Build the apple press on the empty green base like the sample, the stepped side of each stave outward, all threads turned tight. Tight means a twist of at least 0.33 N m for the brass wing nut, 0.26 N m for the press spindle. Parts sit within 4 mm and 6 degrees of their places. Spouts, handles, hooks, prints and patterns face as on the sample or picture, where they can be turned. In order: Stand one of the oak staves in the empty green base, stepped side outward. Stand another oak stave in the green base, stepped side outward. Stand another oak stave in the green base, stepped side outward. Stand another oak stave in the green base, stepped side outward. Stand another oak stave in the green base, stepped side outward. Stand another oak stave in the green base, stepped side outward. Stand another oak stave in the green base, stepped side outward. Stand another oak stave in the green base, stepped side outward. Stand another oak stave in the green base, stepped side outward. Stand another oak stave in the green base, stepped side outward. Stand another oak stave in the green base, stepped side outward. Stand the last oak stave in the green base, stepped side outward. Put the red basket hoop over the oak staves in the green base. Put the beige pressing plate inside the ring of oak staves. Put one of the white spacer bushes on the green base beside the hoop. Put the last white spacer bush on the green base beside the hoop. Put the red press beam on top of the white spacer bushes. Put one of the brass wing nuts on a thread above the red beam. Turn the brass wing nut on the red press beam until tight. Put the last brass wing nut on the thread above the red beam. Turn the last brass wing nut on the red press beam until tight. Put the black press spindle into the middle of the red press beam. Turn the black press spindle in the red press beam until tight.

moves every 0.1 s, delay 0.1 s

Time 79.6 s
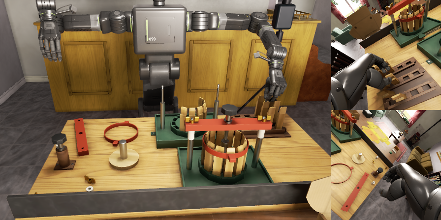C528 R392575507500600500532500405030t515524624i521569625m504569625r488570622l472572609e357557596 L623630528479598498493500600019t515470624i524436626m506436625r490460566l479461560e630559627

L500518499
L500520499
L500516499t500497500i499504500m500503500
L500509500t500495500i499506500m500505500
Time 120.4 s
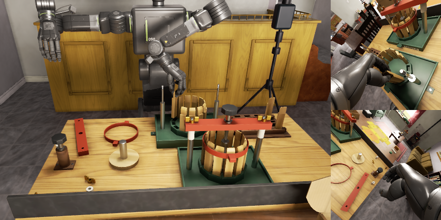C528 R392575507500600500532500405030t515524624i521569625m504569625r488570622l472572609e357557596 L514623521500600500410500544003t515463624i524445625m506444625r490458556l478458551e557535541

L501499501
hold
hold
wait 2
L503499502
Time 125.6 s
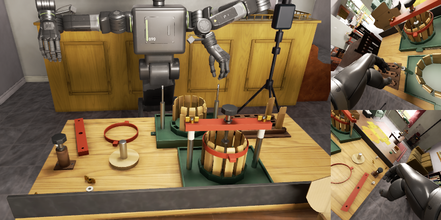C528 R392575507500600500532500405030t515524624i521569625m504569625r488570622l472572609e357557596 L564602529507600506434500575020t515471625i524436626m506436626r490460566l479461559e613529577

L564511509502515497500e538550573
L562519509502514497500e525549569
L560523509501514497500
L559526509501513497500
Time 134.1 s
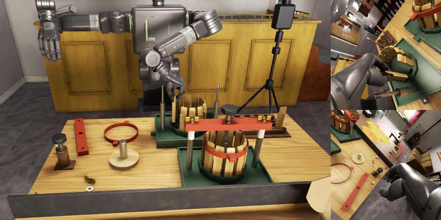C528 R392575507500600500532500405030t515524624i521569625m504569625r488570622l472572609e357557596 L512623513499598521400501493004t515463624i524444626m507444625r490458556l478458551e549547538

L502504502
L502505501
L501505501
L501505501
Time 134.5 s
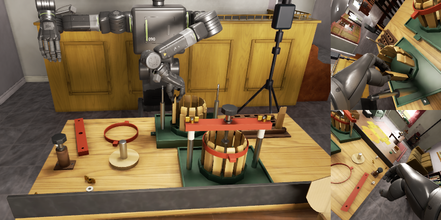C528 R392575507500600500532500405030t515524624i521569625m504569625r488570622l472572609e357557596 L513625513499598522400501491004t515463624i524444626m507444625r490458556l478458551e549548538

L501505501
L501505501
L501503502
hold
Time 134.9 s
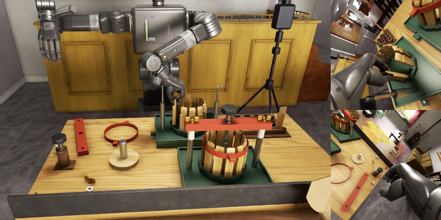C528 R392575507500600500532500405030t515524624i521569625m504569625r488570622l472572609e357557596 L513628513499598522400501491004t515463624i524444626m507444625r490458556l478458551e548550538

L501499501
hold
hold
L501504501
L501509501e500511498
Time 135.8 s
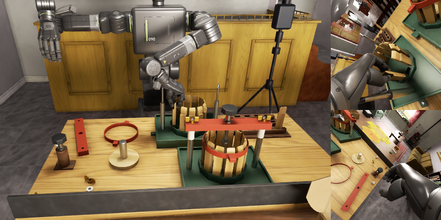C528 R392575507500600500532500405030t515524624i521569625m504569625r488570622l472572609e357557596 L513632513499597522400501491004t515463624i524444626m506444625r490457556l478458551e549555538

Lt500501500i500499500r500501500
Lt500502500i500498500m500498500
Lt500502500i500498500m500497500
Lt500505500i500494500m500494500r500500501l500501501
Lt500505500r500501502
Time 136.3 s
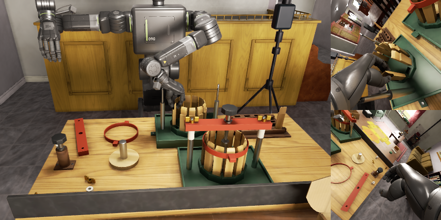C528 R392575507500600500532500405030t515524624i521569625m504569625r488570622l472572609e357556596 L513632513499598522400501491009t515466625i524442626m507441626r490458556l478458551e549555538

Lr500501506l500501504
Lr500501504l501501503
Ll501501506
Lr500501505
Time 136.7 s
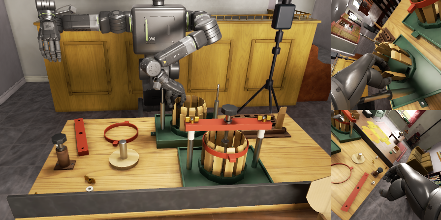C528 R392575507500600500532500405030t515524624i521569625m504569625r488570622l472572609e357556596 L513632513499598522400501491019t515470625i524436626m507436626r490459561l478460554e549555538

L501497501l501501504
L501489501l500500502
L501480501l500500501
L505471500500501500500e503479501
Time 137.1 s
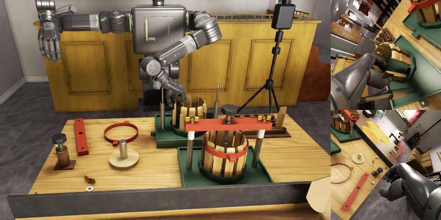C528 R392575507500600500532500405030t515524624i521569625m504569625r488570622l472572609e357556596 L513631513499598522400501491019t515470625i524436626m507436626r490460565l479461559e549555538

L511468499500504500500e505468503
L523471495500508500500e514470504
L535481491500513500500e525479505
L549492487500517500500e537485507
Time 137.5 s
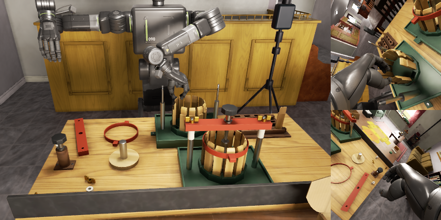C528 R392575507500600500532500405030t515524624i521569625m504569625r488570622l472572609e357557596 L517619512501598522400501497019t515470625i524436626m507436626r490460566l478461559e553544539

L559500484500521500500e544488510
L562504484500523500500
L562504484500523500500
L562503484499523500500
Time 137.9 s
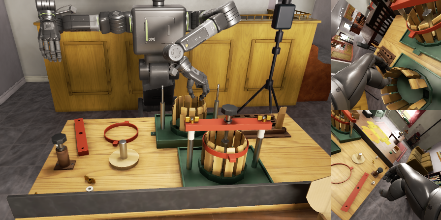C528 R392575507500600500532500405030t515524624i521569625m504569625r488570622l472572609e357557596 L540619505506598521403501525019t515470625i524436626m507436626r490460566l478461559e571539543

L563504485499523500500
L564505490500524500500e554504529
L565505495500524500500e559514536
L565504501500524500500e560518544
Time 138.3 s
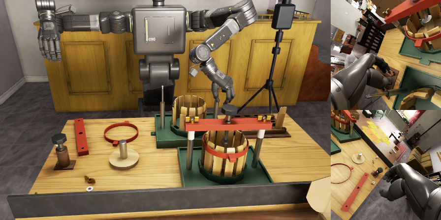C528 R392575507500600500532500405030t515524624i521569625m504569625r488570622l472572609e357557596 L566621499512598518417500556019t515470625i524436626m507436626r490460566l478461559e592538553

L566504507499524500500e557518552
L564504513499523500500e551515558
L563505517500523500500e546518564
L563504519500523500500
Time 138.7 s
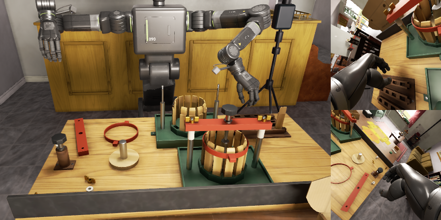C528 R392575507500600500532500405030t515524624i521569625m504569625r488570622l472572609e357557596 L593623501517598513440500580019t515470625i524436626m507436626r490460566l478461559e615546573

L564504519500523500500
L563504518500523500500
L561505518500523500500
L551504516500519500500
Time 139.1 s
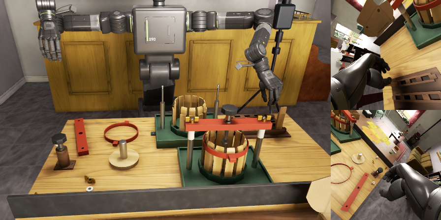C528 R392575507500600500532500405030t515524624i521569625m504569625r488570622l472572609e357557596 L619625508520598507470500595019t515470625i524436626m507436626r490460566l478461559e628552599

L541504512499515500500
L525508506500510500500
L512513503500505500500
L503510501
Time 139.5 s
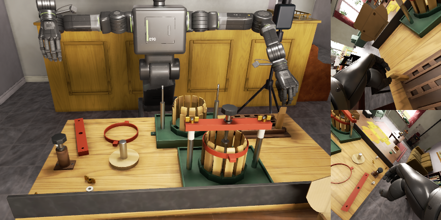C528 R392575508500600500532500405030t515524624i521569625m504569625r488570622l472572609e357557596 L636627513521598502491500600019t515470625i524436626m506436626r490460566l478461559e630556611

hold
hold
hold
hold
hold
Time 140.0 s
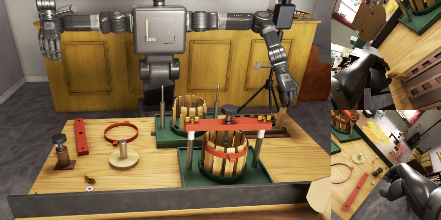C528 R392575507500600500532500405030t515524624i521569625m504569625r488570622l472572609e357557596 L637630513521598501493500600019t515470625i524436626m506436626r490460566l478461559e630556611

L498500499
hold
hold
hold
L501508500
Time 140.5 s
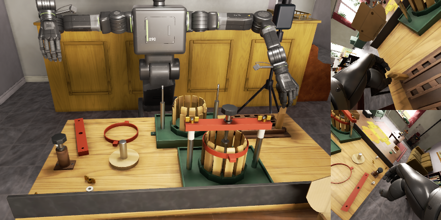C528 R392575507500600500532500405030t515524624i521569625m504569625r488570622l472572609e357557596 L637630513521598501493500600019t515470625i524436626m507436626r490460566l478461559e630556610

L501517499
L501520499
L500515499t500496500i499504500m500504500
L500508500t500494500i499506500m500506500
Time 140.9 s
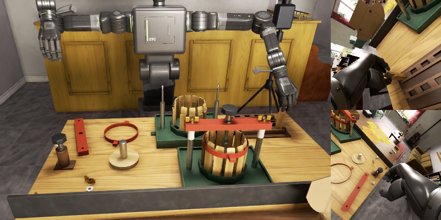C528 R392575507500600500532500405030t515524624i521569625m504569625r488570622l472572609e357557596 L637636513521598501493500600019t515470625i524436626m507436626r490460566l478461559e630557608

Li500506500m500506500
L500500501t500495500i500506500m500506500
Lt500495500i500506500m500506500
Lt500500499i500507499m500504499
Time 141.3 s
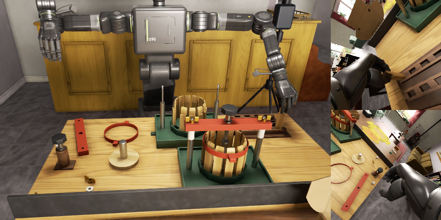C528 R392575507500600500532500405030t515524624i521569625m504569625r488570622l472572609e357557596 L637638513521598501493500600007t515465625i524443626m507443626r490460566l478461559e630557607

Lt501494498i499503498
Lt501487496i499504498m499504497r500499498l500500498
L500498500t502481494i498504498m499505497r500500497l501500497
L500492500t502484495i499506498m499506497
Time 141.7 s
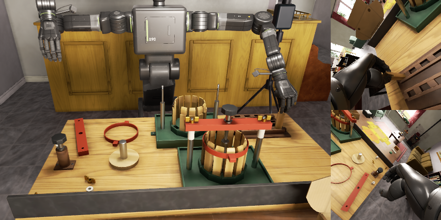C528 R392575507500600500532500405030t515524624i521569625m504569625r488570622l472572609e357557596 L637638513521598501493500600005t515465625i524445625m507445626r490460565l478461559e630557607

L499485499t502485495i498508497m500508497r500500497l501499497
L495475499500498500500m500508496r500500497
L487468499500494500500l500500498
L473463498500487500500r500500497l500500498
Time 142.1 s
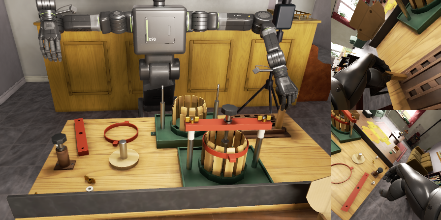C528 R392575507500600500532500405030t515524624i521569625m504569625r488570622l472572609e357557596 L636633513521598502492500600004t515463625i524445626m507445626r491460561l479460555e630557609

L461461497500481500500
L452459495500477500500m499507497r499499497l500499498
L449459495501475500500
L448458495501474500500e488476458
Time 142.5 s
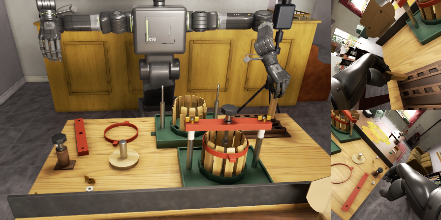C528 R392575508500600500532500405030t515524624i521569625m504569625r488570622l472572609e357557596 L622617512519598506468501595004t515464625i524445626m507445625r490460558l479460553e629554606

L447458495500474500500r500499499l500499499
L448458495500474500500
L448459496501474500500
L447460496501473500500r500498499
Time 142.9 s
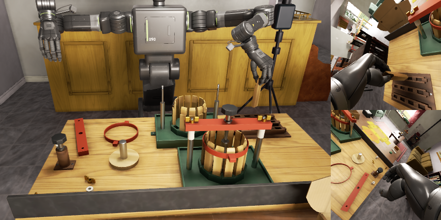C528 R392575507500600500532500405030t515524624i521569625m504569625r488570622l472572609e357557596 L601600510516598512436501577004t515463625i524445626m507445626r490459557l478458551e623544588

L444463496501473500500e456464449
L440470496501471500500e445455452
L438476496501470500500e435451457
L436485496501468500500e427456463
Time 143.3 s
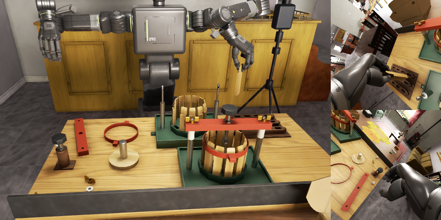C528 R392575507500600500532500405030t515524624i521569625m504569625r488570622l472572609e357557596 L578585509510598518412501547004t515463625i523445626m507445626r490457556l478458551e606530568

L437492496500468500500e425467469
L437498496500467500500e425481472
L437501497500467501500e432498474
L436503497500467501500e438512476
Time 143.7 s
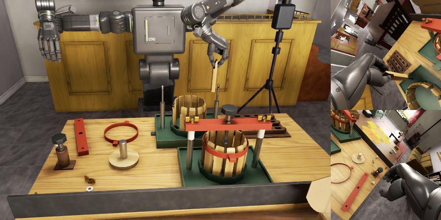C528 R392576507500600500532500405030t515524624i521569625m504569625r488570622l472572609e357557596 L551581507502598521400501502004t515463625i523445626m507445626r490457556l478458551e576516554

L438506498500469501500e440516481
L446511498500473500500e445517486
L457518499500478500500e456519490
L471526500500484501500e474524490
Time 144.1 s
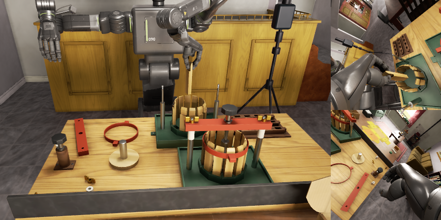C528 R392575507500600500532500405030t515524624i521569625m504569625r488570622l472572609e357557596 L525584505493598520409502459004t515463625i523445626m507445626r490457556l478458551e551521546

L483532500500490501500e489530489
L492535500500495501500e500533489
L497537501e505534490
L500537501e506534491
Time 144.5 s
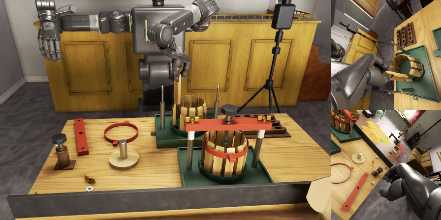C528 R392575507500600500532500405030t515524624i521569625m504569625r488570622l472572609e357557596 L515597504490598519417502445004t515463625i523445626m507445626r490457556l478458551e545533541

L500537501e506534494
L501536501e505535495
L501536501499499500500e503534496
L502530501e502530498
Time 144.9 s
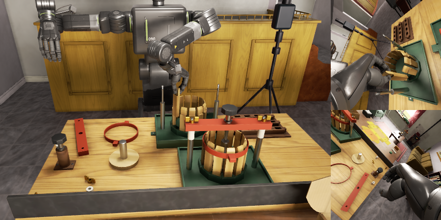C528 R392575507500600500532500405030t515524624i521569625m504569625r488570622l472572609e357556596 L515613504489598518417501445004t515463625i524445626m507445626r490457556l478458551e547547538

L501523501t501485494e501524500
L501513502
L501503502
L501499501
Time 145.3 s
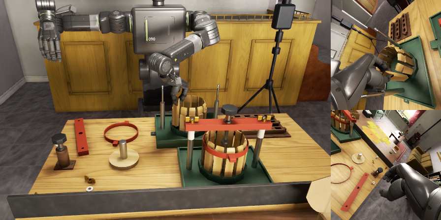C528 R392575507500600500532500405030t515524624i521569625m504569625r488570622l472572609e357556596 L515623504489598518417501444003t515463624i523445626m507445626r490457556l478458551e548557538

hold
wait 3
L502499502
hold
L502498502
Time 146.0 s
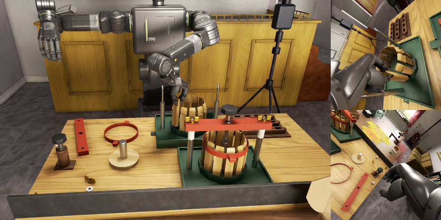C528 R392575507500600500532500405030t515524624i521569625m504569625r488570622l472572609e357556596 L515623504489598518417501444003t515463624i523445626m507445626r490457556l478458551e548557538

hold
hold
hold
L502501501502501498500
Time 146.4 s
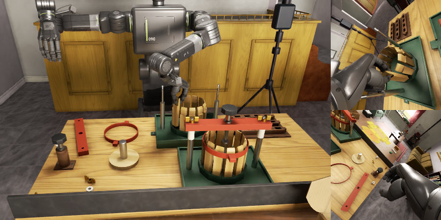C528 R392575507500600500532500405030t515524624i521569625m504569625r488570622l472572609e357556596 L515623505489598518417501444003t515463624i523445626m507445626r490457556l478458551e549557538

L503503501503502497500e487501500
L502504501
L501504501
L501505501500500500500
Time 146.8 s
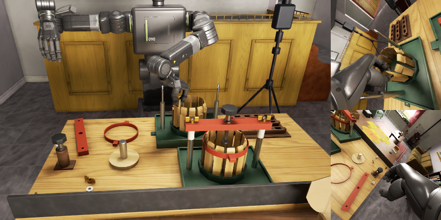C528 R392575507500600500532500405030t515524624i521569625m504569625r488570622l472572609e357557596 L516624505492598521416505445003t515463624i523445626m507445626r490457556l478458551e546557538

L501506501
L501506501
L501505502
L501502502
